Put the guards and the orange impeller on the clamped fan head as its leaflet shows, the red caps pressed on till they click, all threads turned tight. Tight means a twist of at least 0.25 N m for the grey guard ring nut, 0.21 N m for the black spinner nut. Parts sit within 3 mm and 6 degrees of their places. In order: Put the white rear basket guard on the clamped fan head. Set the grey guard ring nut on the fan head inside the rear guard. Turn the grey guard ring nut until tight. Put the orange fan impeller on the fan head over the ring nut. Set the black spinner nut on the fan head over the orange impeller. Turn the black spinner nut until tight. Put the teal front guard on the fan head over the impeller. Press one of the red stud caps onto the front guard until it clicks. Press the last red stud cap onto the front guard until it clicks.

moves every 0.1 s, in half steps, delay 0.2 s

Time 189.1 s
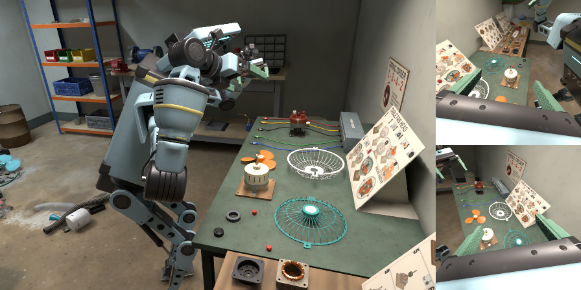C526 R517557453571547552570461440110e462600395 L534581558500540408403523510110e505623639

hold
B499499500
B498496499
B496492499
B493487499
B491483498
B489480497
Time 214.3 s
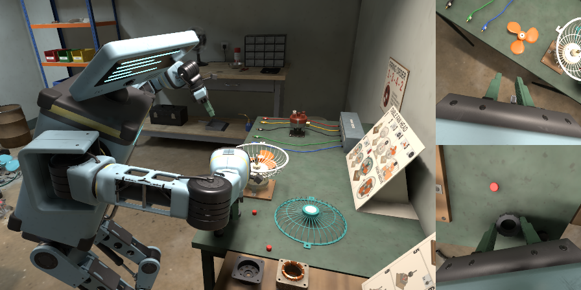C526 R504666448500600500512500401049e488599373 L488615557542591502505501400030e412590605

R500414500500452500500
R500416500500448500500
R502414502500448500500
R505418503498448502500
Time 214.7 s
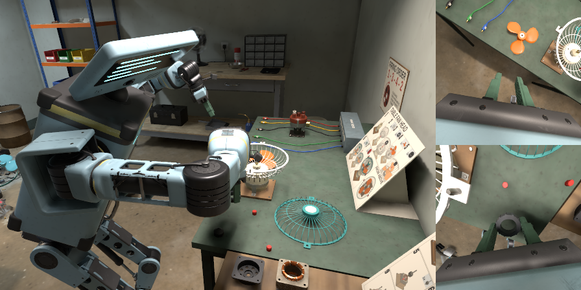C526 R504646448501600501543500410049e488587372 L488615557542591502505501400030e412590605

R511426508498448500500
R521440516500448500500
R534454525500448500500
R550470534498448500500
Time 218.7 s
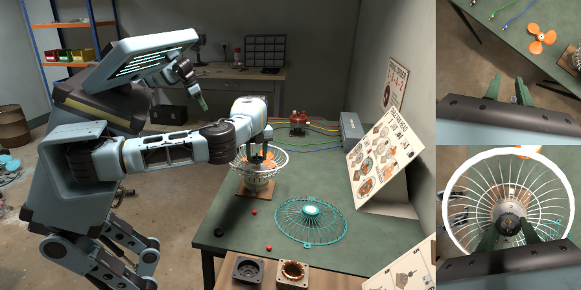C526 R528640492500600500599500512049e494588422 L480615577542591505512501401030e400590620

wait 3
R500512500
R500522502
R500526500
R500522500
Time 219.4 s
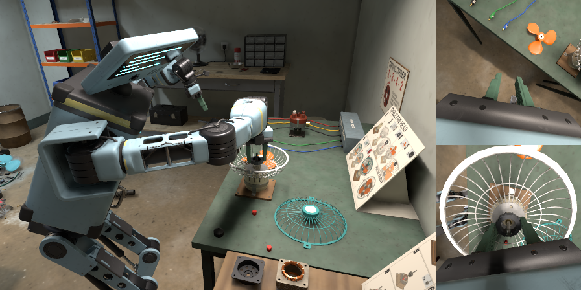C526 R528642492500600500599500512049e494589422 L480615577542591505512501401030e400590620

hold
R498504500
hold
hold
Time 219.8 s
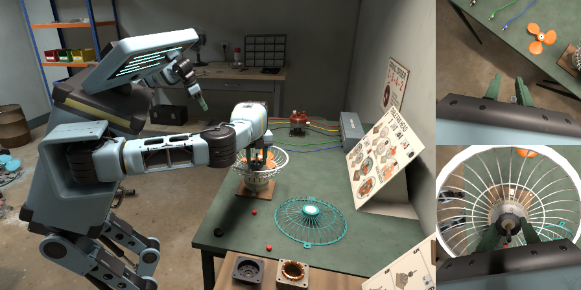C526 R529645492500600501599500512049e495591422 L480615577542591505512501401030e400590620

R498502500
R498502500500506500500
R498502500500540500500
R498502500500578500500
R498502500502596500500
R498502502502600500500
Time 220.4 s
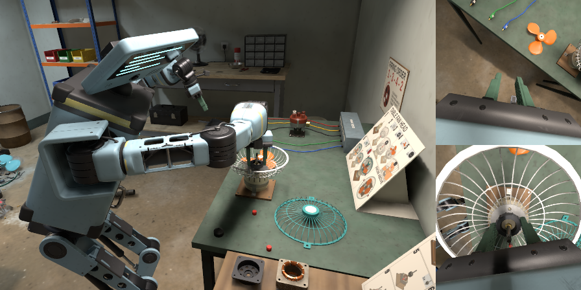C526 R529645492500600500600500492049e495591423 L480615577542591505512501401030e400590620

R498502502502602500500
R498502502502600500500
R498500502502598500500
R498500502504600501500
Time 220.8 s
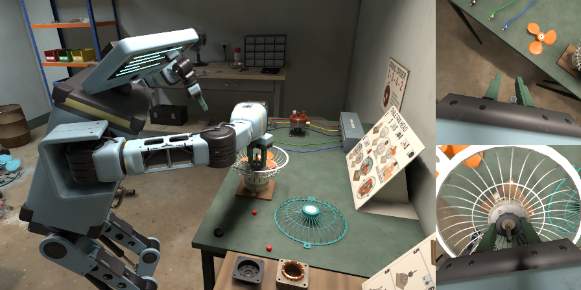C526 R529645492500600500567500426049e495591423 L480615577542591505512501401030e400590620

R498500502504600501500
R498500502504600501500
R497500504504598501500
R497500504506598501500e501496496
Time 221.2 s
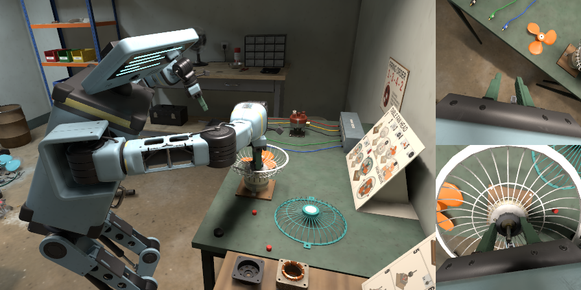C526 R529645492501600499499499400049e494591423 L480615577542591505512501401030e400590620

R497500504506600501500
R497500504504600499500
R497500504504598499500
R499500504504598499500
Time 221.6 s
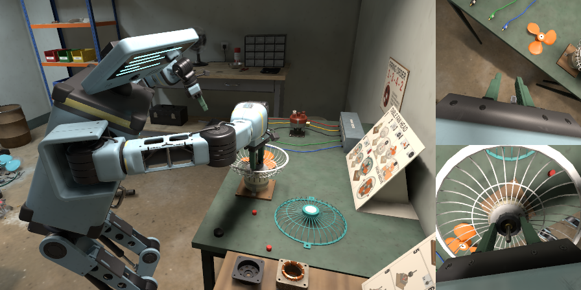C526 R529645492499600499432499427049e494591423 L480615577542591505512501401030e400590620

R499500504504600499500
R499500504504592499500
R499500504503558496500
R499500504502522498500
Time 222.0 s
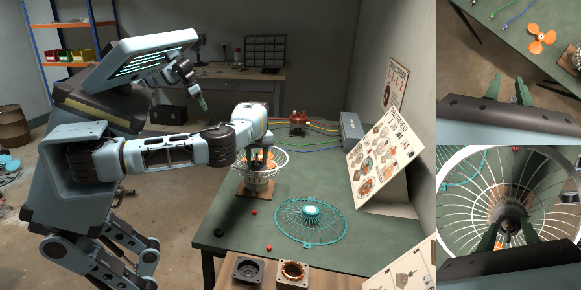C526 R529645492499600500400499492049e494591423 L480615577542591505512501401030e400590620

hold
hold
R499500504500500498510
R499500504500500498509
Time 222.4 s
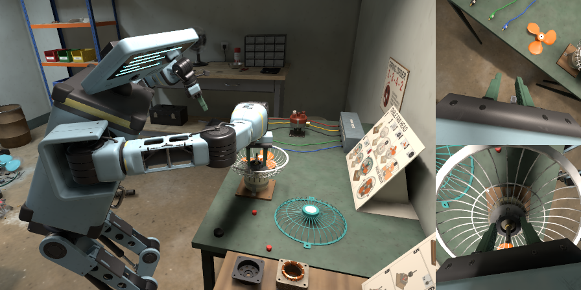C526 R529646492499600500400499509049e495591423 L480615577542591505512501401030e400590620

hold
hold
R502500498500474500500
R500500500500432500500
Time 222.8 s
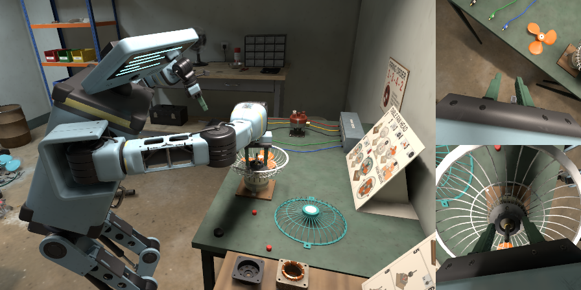C526 R528646493500600500400500510058e495591423 L480615577542591505512501401030e400590620

R500500500498402500500
R500500500498392500500
R500500500498390500500
R500500500498390500500
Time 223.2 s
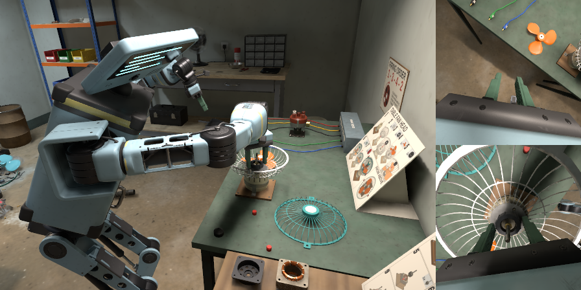C526 R529646493500600500410500457058e495591423 L480615577542591505512501401030e400590620

R500500498498392500500
R500500498498392500500
R500500500498390500500
R500500500498390500500
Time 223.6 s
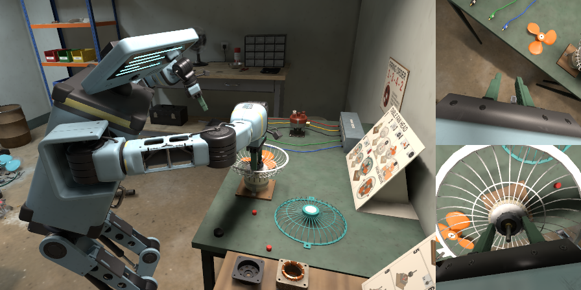C526 R529645492500600500480500402058e495591422 L480615577542591505512501401030e400590620

R500500500498392500500
R500500500498392500500
R500500500498392500500
R500500500498392502500
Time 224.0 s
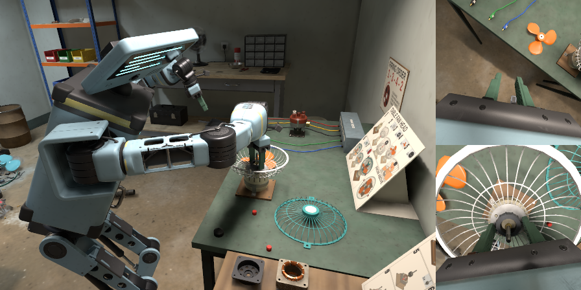C526 R529645492500600500550500413058e495591423 L480615577542591505512501401030e400590620

R500500498498392502500
R500500500500392500500
R500500500500392500500
R500500500498390500500
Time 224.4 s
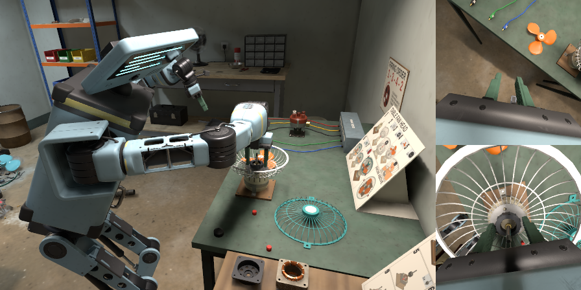C526 R529645492500600500597500477058e495591423 L480615577542591505512501401030e400590620

R500500500498390500500
R500500500498390500500
R500500498498392500500
R500500498498392500500
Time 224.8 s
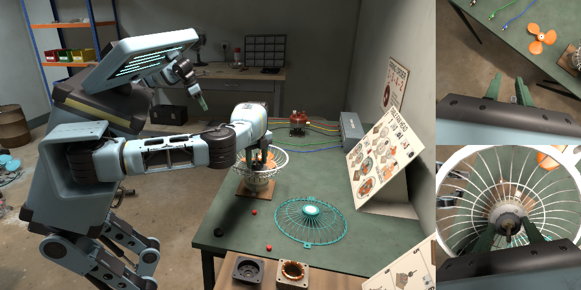C526 R529645492500600500583500556058e495592422 L480615577542591505512501401030e400590620

R500500500498390500500
R500500500498392500500
R500500500498392500500
R500500500498392500500
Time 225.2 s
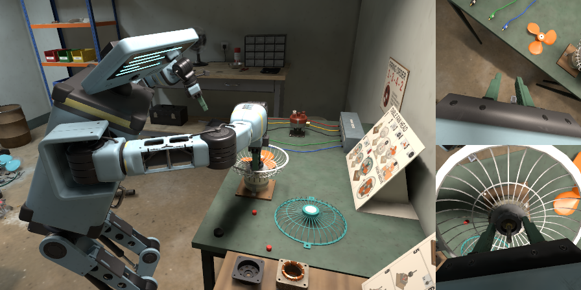C526 R529645492501600500516500599058e495592422 L480615577542591505512501401030e400590620

R500500500498392500500
R500500498498390500500
R500500498498414500500
R500500500500460500500
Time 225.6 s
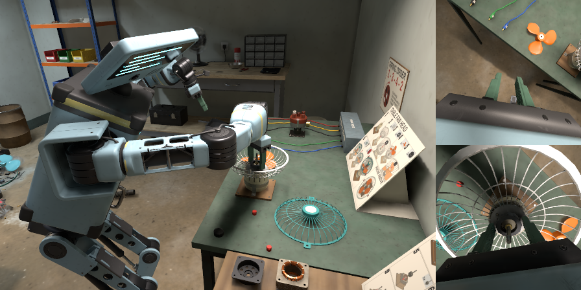C526 R529645492501600501439500579058e495592422 L480615577542591505512501401030e400590620

hold
hold
R500500500498500500479
hold
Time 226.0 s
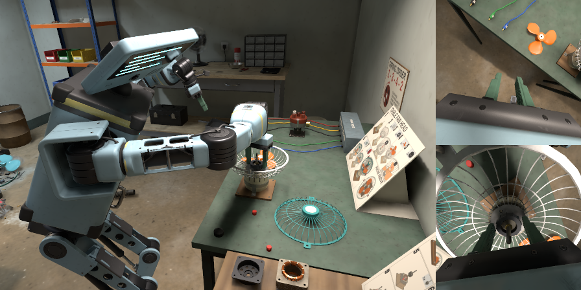C526 R529645492500600501419500559058e495592421 L480615577542591505512501401030e400590620

hold
hold
R502500500500526500500
R502500500502570500500
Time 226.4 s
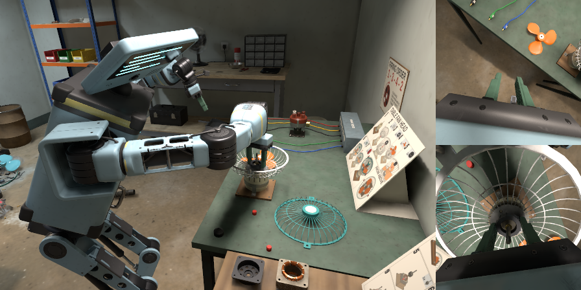C526 R528646492500600501419500558049e495592422 L480615577542591505512501401030e400590620

R502500498502600500500
R502500498502608500500
R502500498504610501500e501496496
R502500498504610499500
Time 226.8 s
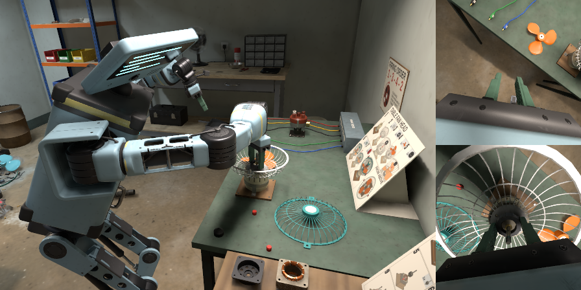C526 R528646492500600500460500592049e495592422 L480615577542591505512500401030e400590620

R503500496504612499500
R503500496504610499500
R503500496504610499500
R503500496502610498500
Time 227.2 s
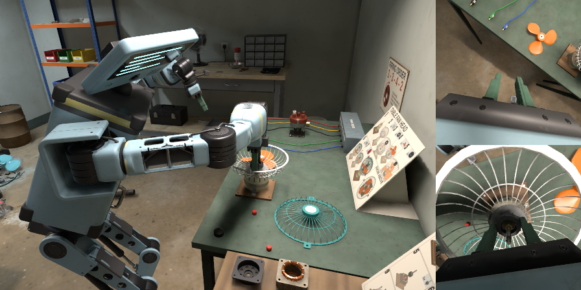C526 R528646492500600500540500592049e495591423 L480615577542591505512500401030e400590620

R503500495502612498500
R501500494502612498500
R501500494502612498500
R501500494500610498500
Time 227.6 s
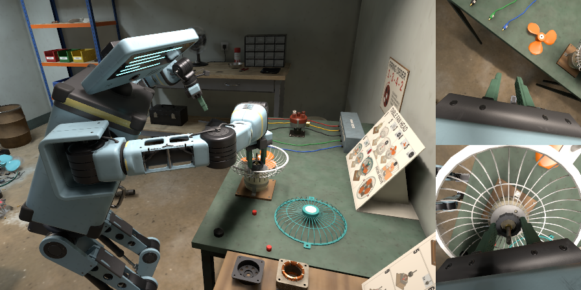C526 R528646493499600500594501533049e495592423 L480615577542591505512500401030e400590620

R499500494500612498500e501492496
R499500494500610500500
R499500494500610500500
R499500494500612500500
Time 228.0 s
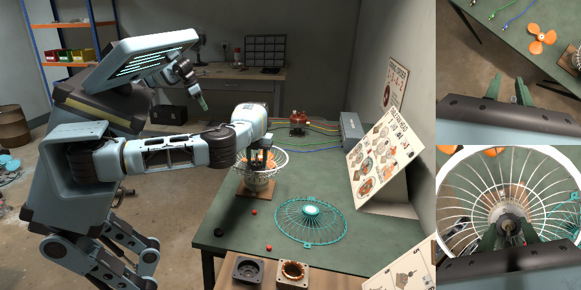C526 R529646493500600501588501453049e495592422 L480615577542591505512500401030e400590620

R497500493500610500500
R497500495502612502500
R497500495502610502500
R497500495502610500500
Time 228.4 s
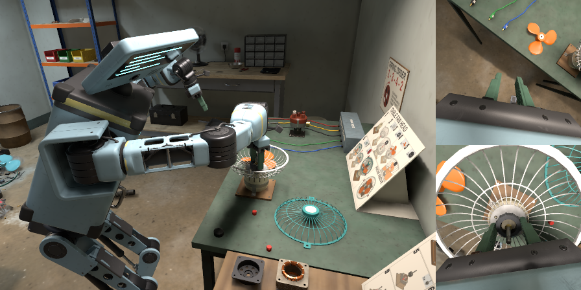C526 R529646492501600500525500403049e495591422 L480615577542591505512500401030e400590620

R496500497504610501500
R496500497504610501500
R498500498504610501500
R498500498504610501500
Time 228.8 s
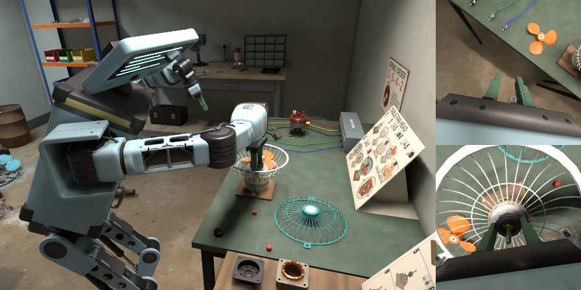C526 R529646492500600500447500415049e495591422 L480615577542591505512500401030e400590620

R498500498502610498500
R498500500502610498500e501492496
R500500500502586498500
R500500500500540498500
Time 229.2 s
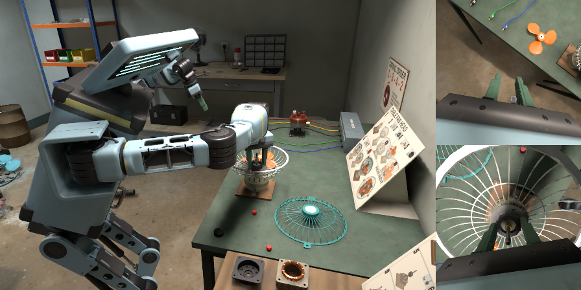C526 R529646492499600500402499482049e495592422 L480615577542591505512501401030e400590620

R500500500500510498500
hold
hold
R500500500500500498510
R500500500500500498509
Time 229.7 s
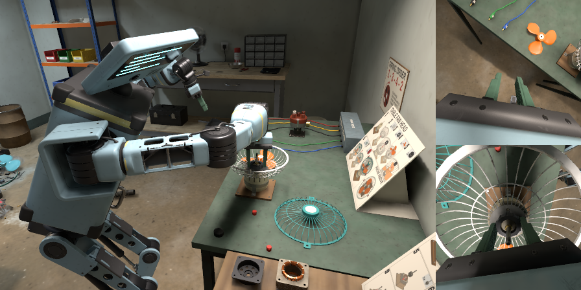C526 R529646492499600501401499510049e495591422 L480615577542591505512501401030e400590620

hold
hold
R500500498500476500500
R500500498498432500500
